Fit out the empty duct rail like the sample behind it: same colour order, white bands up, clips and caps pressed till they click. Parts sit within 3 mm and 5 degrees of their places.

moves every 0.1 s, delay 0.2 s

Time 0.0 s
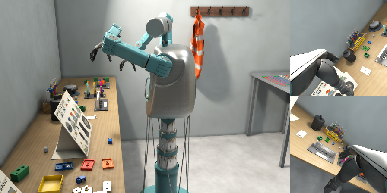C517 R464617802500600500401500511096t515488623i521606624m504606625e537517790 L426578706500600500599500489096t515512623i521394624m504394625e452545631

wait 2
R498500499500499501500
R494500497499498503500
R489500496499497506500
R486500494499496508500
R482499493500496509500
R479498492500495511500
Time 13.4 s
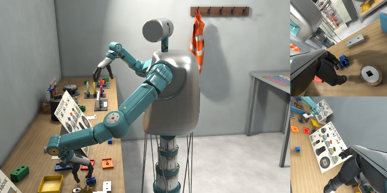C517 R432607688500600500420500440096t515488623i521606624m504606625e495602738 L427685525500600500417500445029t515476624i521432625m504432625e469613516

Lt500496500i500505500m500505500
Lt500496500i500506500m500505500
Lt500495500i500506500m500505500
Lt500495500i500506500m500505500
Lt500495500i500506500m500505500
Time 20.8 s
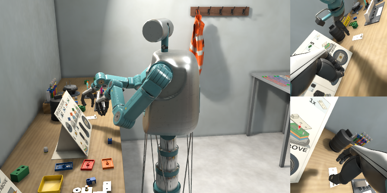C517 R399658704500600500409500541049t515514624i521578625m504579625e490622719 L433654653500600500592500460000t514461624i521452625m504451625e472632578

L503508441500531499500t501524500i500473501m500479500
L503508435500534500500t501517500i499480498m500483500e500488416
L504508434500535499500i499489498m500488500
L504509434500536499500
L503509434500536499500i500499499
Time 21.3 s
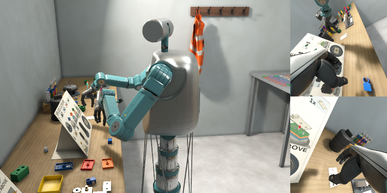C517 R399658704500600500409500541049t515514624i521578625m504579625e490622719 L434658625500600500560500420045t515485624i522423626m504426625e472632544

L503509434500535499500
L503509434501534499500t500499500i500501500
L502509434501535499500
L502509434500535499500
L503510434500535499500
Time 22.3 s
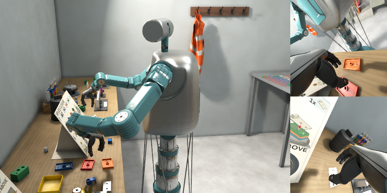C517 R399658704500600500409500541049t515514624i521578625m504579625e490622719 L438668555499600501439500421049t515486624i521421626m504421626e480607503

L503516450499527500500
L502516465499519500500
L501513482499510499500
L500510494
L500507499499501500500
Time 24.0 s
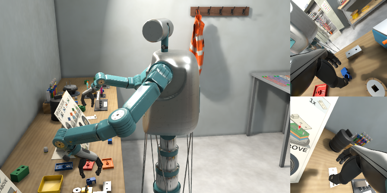C517 R399658704500600500409500541049t515514624i521578625m504579625e490622719 L437678523500600501408501460049t515486624i521421626m504421626e476606505

hold
hold
L499505500
L499510499
L499512499500499501500
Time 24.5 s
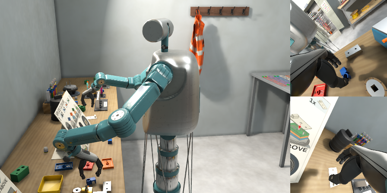C517 R399658704500600500409500541049t515514624i521578625m504579625e490622719 L437679523500600500408500460049t515486624i521421626m504421626e476607506

L500512500t500497500i500503500m500503500
L500509500t500495500i500505500m500505500
L500505500i500505500m500505500
L500502500t500495500i500506500m500505500
Lt500496500i500506500m500505500
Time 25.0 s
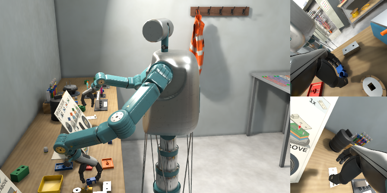C517 R399658704500600500409500541049t515514624i521578625m504579625e490622719 L436684523499600500409500459044t515483624i521424626m504424626e475609508

Lt500501500i500501500m500506500
Lt500498499i500502499m500501499
Lt501493499i500504499
Lt501488498i499506499m500501499
R500501500 L500498501i499506499
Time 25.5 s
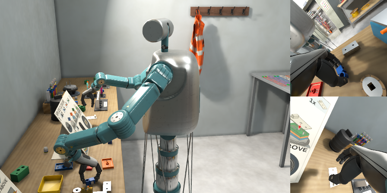C517 R399658704500600500409500541049t515514624i521578625m504579625e490622719 L436685523499600500409500459038t515482625i521429626m504430626e475609508

R500506500 L500488505500498500500i499507498m500503499
R500511500 L500478512500494500500i500508498m500504499
R500509500 L499473531500484500500
L498472549500475499500i500507499
L498474560500469499500e505497495
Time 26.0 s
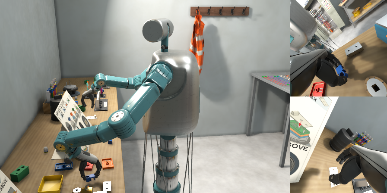C517 R399660704500600500409500541049t515514624i521578625m504579625e490622718 L436680525499600500410499456035t515479624i521429625m504429625e476608506

L498477565500467500500
L499479567501466500500
L498481568501465500500
L498485568501465500500
L498488567501466501500
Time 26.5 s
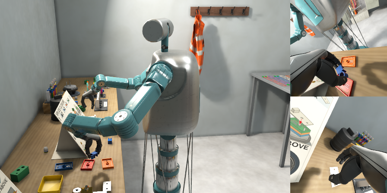C517 R399661704500600500409500541049t515514624i521578625m504579625e491623718 L435667556500600499446499416035t515479624i521429625m504429625e479607504

L498496555502472501500
L499503540502479500500
L499504521501489500500
L499502507
hold
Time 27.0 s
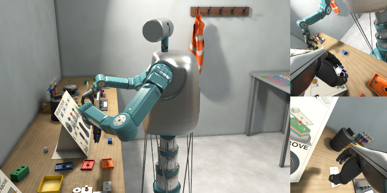C517 R399661704500600500409500541049t515514624i521578625m504579625e490623718 L435663587500600499498499400035t515479624i521429625m504429625e478613509

hold
B500499500
B500496501
B500491504
B500485507
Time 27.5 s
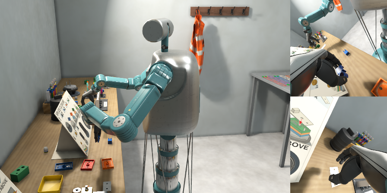C517 R399661704500600500409500541049t515514624i521578625m504579625e491623718 L434663588500600500501500400035t515479624i521429625m504429625e477614510

Lt499490499 B500478510
B500472512
B500466514
B501461517
B501456520
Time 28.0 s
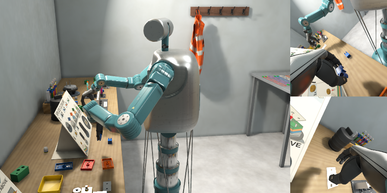C517 R398661710500600500408500538049t515514624i521578625m504579625e489623727 L437663595500600500503500400035t514480624i521430625m504429625e482614518

B501451521
B501446523
Lt502490498m500503500 B501442525
B501439527
B501436528
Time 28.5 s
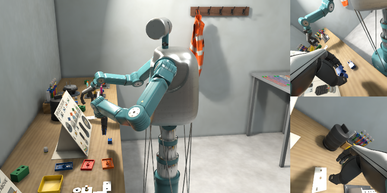C517 R394661725500600500405500531049t515514624i521578625m504579625e483623749 L441663613500600500511500401035t514480625i521430625m504429625e492614540

B502434529
B502432529
B502431530
B501430531
B501429531
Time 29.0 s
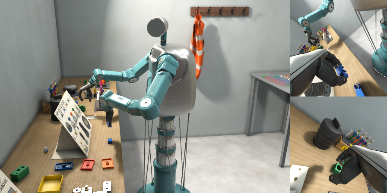C517 R386661745500600500402500521049t515514624i521578625m504579625e472623778 L445663640500600500522500402035t515479624i521429625m504429626e504614573

B502429530
B502431530
L499500500 B502433529
B501434528
B501437527
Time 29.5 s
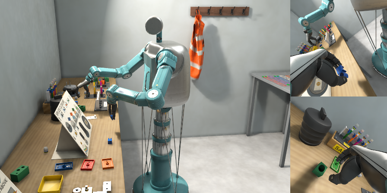C517 R375661766500600500400500509049t515514624i521578625m504579625e456623809 L447663669500600500534500406035t515479624i521429625m504429626e513614609

B501440526
B501444525
B501448523
B501452521
B501457519
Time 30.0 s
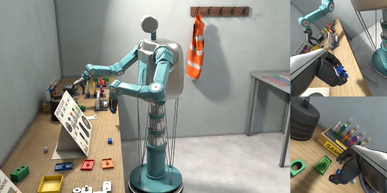C517 R364661783500600500400500498049t515514624i521578625m504579625e440623835 L445663694500600500543500410035t515479624i521429625m504429626e517614642

B501463516
B500469513
B500474511
B500480509
B500486506
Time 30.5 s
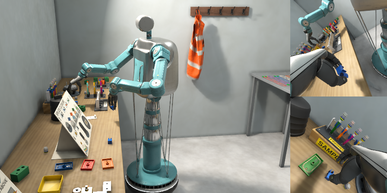C517 R355661794500600500400500491049t515514624i521578625m504579625e427623851 L442663710500600500549500413035t515479624i521429625m504429626e518614663

B500493503
hold
hold
hold
hold
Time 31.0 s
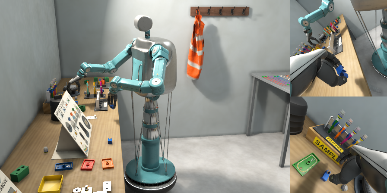C517 R352661797500600500401500489049t515514624i521578625m504579625e424623855 L441663715500600500551500414035t515479624i521429625m504429626e518614669

hold
hold
hold
L493498512500493500500
L485495525500486500500
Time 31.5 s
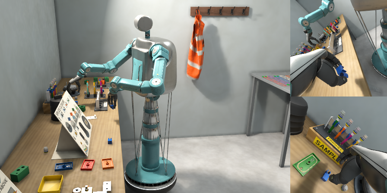C517 R352661797500600500401500489049t515514624i521578625m504579625e424623855 L441663715500600500551500414035t515479624i521429625m504429626e518614669

L476493539500479500500
L470492549500473500500
L467492555500469500500
L467492556500468501500
L467492556500468501500
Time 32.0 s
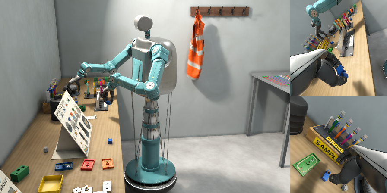C517 R352661797500600500401500489049t515514624i521578625m504579625e424623855 L430660733501600500578499437035t515479624i521429625m504429626e509621677

L467493556500468501500
L466496556499469500500
L468499553499470500500
L475504543499476501500
L483509530500483501500e481493533
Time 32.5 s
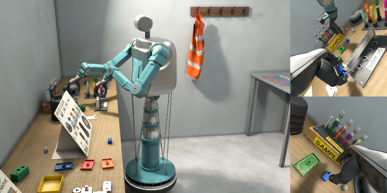C517 R352661797500600500401500489049t515514624i521578625m504579625e424623855 L412657763501600500600499490035t515479624i521429625m504429626e487633708

L492511515500491500500e487492510
L497509504e494495498
L500506500e498497494
L501504499e498497494
L500502499e499498496
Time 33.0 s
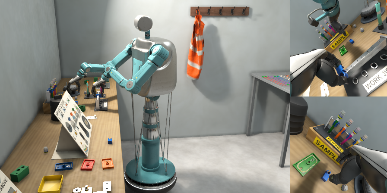C517 R352661797500600500401500489049t515514624i521578625m504579625e424623855 L406661774500600500599500512035t515479624i521429625m504429626e478630723

Le499499498
hold
hold
L499502500500503501500
L498504499500505501500
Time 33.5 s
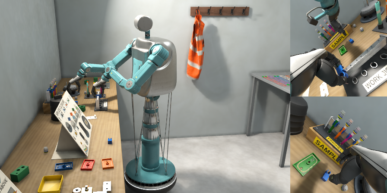C517 R352661797500600500401500489049t515514624i521578625m504579625e424623855 L406661774500600500599500511035t515479624i521429625m504429626e477629722

L499506499
L499508500
L500510500
L500511500
L500510500
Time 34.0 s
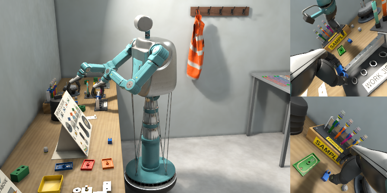C517 R352661797500600500401500489049t515514624i521578625m504579625e424623855 L405664774499600500600501507035t515480624i521430625m504430626e478630720

L500506500
L500503500
hold
hold
L499506500t502479495i500513497m500506498
L499510500t503465488i499522493m500511496
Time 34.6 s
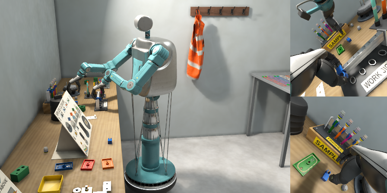C517 R352661797500600500401500489049t515514624i521578625m504579625e424623855 L405668774499600500600501507035t515480624i521430625m504430626e479631721

L499512499t505456482i499527490m500513495
L499515499
L499516499t505456481i499527489m501513495
L499517499500500499500
L499517499i500527490
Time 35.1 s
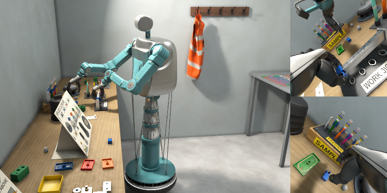C517 R353661797500600500401500489049t515514624i521578625m504579625e424623855 L405669774498600501600502507031t514479624i521433625m504433624e479631721

hold
hold
hold
L500510499
L501505499
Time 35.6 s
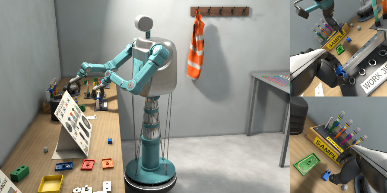C517 R353661797500600500401500489049t515514624i521578625m504579625e424623855 L405669774498600501600501507031t514480624i520434624m504434623e479631721

L501501500
L501498500
L501498500
L500498500
hold
hold
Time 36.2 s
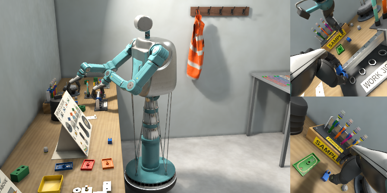C517 R352661797500600500401500489049t515514624i521578625m504579625e424623855 L405668774499600501600500507031t515478624i521432625m504432625e479631721

R499515503 L500499500t502477494i500515496m500507498
R498529506 L500500500t499500500i500501500m500501500
R498535506 Lt500501500i500499500m500499500
R498533505500501500500 Lt500501500i500499500m500498500
R499524503 L501499500t500500499i500498500
R500513501 L500495500t500501500i500498500m500498500
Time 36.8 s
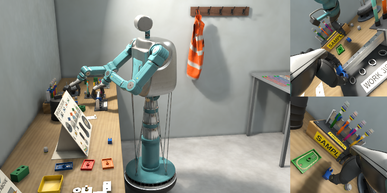C517 R351671799500600500401500489049t515514624i521578625m504579625e426625855 L405668774499600501600501507035t515481624i521431625m504431625e479631721

R500506500 L501486498t500507500i500491500m500492500
R500503500 L502477493500498500500t500503500i500495500m500495500e495494493
L506481475500493500500t500504500i500494500m500494500e501497483
L511488456500487500500t500501500i500498500
L515494442500482499500t500500501
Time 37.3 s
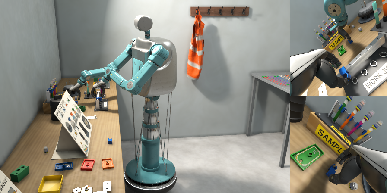C517 R351678799500600500400500490049t515514624i521578625m504579625e427626854 L406662772499600501600501508047t515486624i521423626m504424625e478630720

R500500500 L517498436500480499500t500499500
L517502433500480499500e526503467
L517503433499480500500e527500467
L517504433499480500500e527499470
L517505433499479499500e527498473
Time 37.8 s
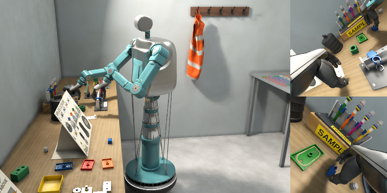C517 R351678799500600500400500490049t515514624i521578625m504579625e427627854 L413659742499600501592500539049t515486624i521421626m504421625e489632704

L517506433500479499500e527497475
L517506433500480500500e526495477
L517507433499480500500e525494479
L517507434499480500500e522492481
L517508434500480499500
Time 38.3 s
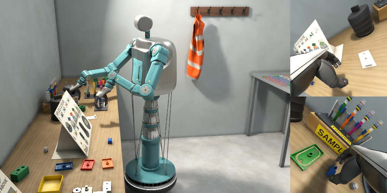C517 R351679799500600500400500490049t515514624i521578625m504579625e427627854 L422662706499600501571500570049t515486624i521421626m504421625e504631689

L517508434500480499500
L517508434499480500500
L517509434499480500500
L517510434500480500500e506490489
L517511434500480500500e501490490
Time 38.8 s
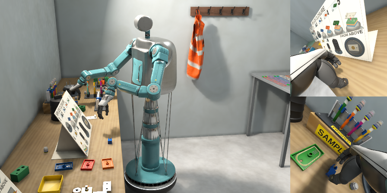C517 R351678799500600500400500490049t515514624i521578625m504579625e427627854 L432666670500600500540500592049t515486624i521421626m504421625e514627680

L516512434499480500500e496492493
L516514437499481500500e491493495
L513514449499484500500
L509514465499489500500
L504512482499494500500
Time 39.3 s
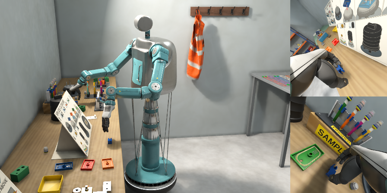C517 R351678799500600500400500490049t515514624i521578625m504579625e427627854 L441672634500600501504499600049t515486624i521421626m504421625e514622676

L501509494
L500506500
L500504501
hold
hold
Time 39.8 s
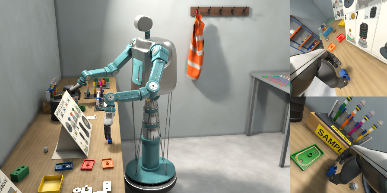C517 R351678799500600500400500490049t515514624i521578625m504579625e427627854 L443678624500600500493500600049t515486624i521421626m504421625e510621676

hold
R500506500
R500511499
R501514499
R501513500t500504500i500497500m500498500
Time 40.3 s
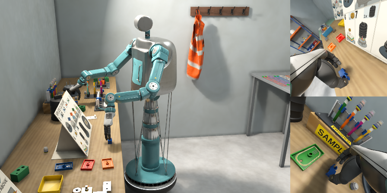C517 R351679799500600500400500490049t515514624i521578625m504579625e427627854 L443678625500600500493500600049t515486624i521421626m504421625e510622677

R500510501t500506500i500495500m500496500
R500506500m500496500
Rt500505500i500495500m500496500
Rt500504500i500495500m500496500
Rt500499500m500501500
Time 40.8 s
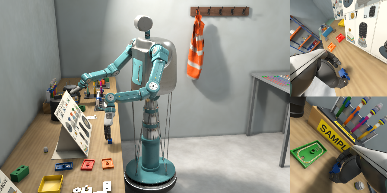C517 R351685799500600500400500490041t515519624i521574625m504575625e428628852 L443678625500600500493500600049t515486624i521421626m504421625e510622677

Rt500501500i500499500m500501500
Rt500505499i500499500m500499500
Rt500511498i500496499m500497499
R500499500500501500500t500505499i500498500m500498500
R503490499500504500500t500504499i500497499
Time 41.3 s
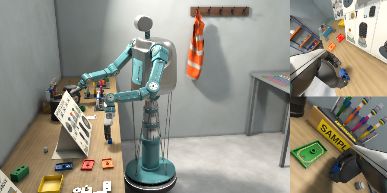C517 R351685799500600500400500490038t515520625i521571625m504575625e428628852 L443678625500600500493500600049t515486624i521421626m504421625e510622677

R507481497500509500500t500503500i500498500m500497500
R516482495500519500500t500505499
R525488492500529500500e509509483
R530493490500534500500t500506499i500497499m500497499e510510474
R532497489501536500500t500506499i500496499m500496499e511510467
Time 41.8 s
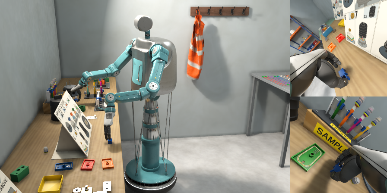C517 R355679798500600500400500505033t515524624i521569625m504574625e430629851 L443678625500600500493500600049t515486624i521421626m504421625e510622677

R533500489501537500500t500507499e512508462
R531503489501536500500t500508499m501494499e512505462
R525508491501530500500i499497500
R519511493501521500500
R510508496500511500500t500509498i499496499m500494498
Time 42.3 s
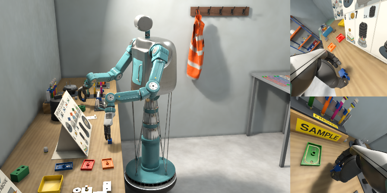C517 R371678793500600500424500565030t516525624i521567625m504574625e436634834 L443678625500600500493500600049t515486624i521421626m504421625e510621677

hold
hold
hold
R500506498501494500500
R501511496501489500500
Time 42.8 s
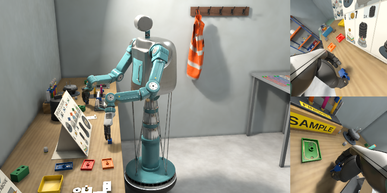C517 R376681791500600500439500579030t516525624i521567625m504573625e438634828 L443678625500600500493500600049t515486624i521421626m504421625e510622677

R501510497500492500500
R500506499500497500500
R500503500
R500501499
hold
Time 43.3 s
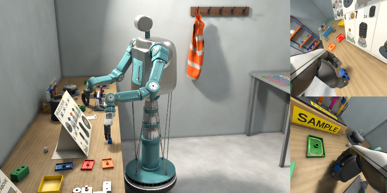C517 R376685790500600501431499572030t516525624i521567625m504573625e439635829 L443678625500600500493500600049t515486624i521421626m504421625e510622677

hold
R500500500t500507499i500498500m501496499
Rt500502500i500499500m500498500
Rt500499500i500501500m500501500
Rt500499500i500501500m500501500
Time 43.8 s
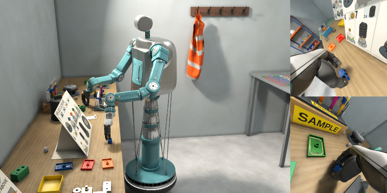C517 R376685790500600501431499572030t516525624i521567625m504573625e439635829 L443678625500600500493500600049t515486624i521421626m504421625e510622677

Rt500498500i500502500m500502500
Rt500498500i500503500m500502500
Rt500494500i500508500m500506500
Rt500491500i500513500m500509500
Ri500509500m501509499
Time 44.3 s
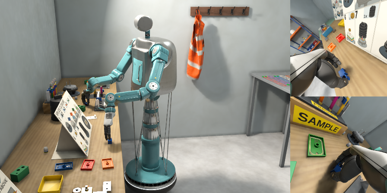C517 R376685790500600501431499572036t515522624i521570625m503576625e439635829 L443678625500600500493500600049t515486624i521421626m504421625e510622677

Rm501502500
Rm500497500
hold
hold
Rm500499500
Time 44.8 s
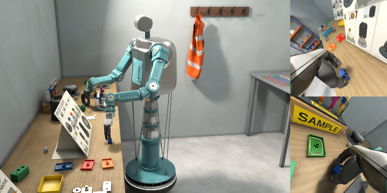C517 R376685790500600501431499572052t515513624i521580625m504582625e439635829 L443678625500600500493500600049t515486624i521421626m504421625e510622677

R500499500
R500498500
R500495500
R500488500500497500500
R500482500500493500500
R500485501500483500500
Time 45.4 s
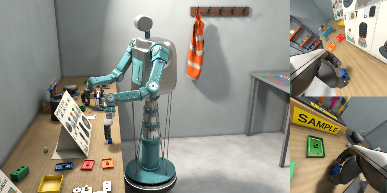C517 R376683790500600501430499572052t515513624i521580625m504580625e439635829 L443678625500600500493500600049t515486624i521421626m504421625e510622677

R500492501500472500500t500501500
R500496501500466500500t500505500i500497500m500498500e497501539
R501497501500464499500t500501500i500498500
R501497501500463499500t500504500i500497500
R501497501499463500500t500499500i500501500
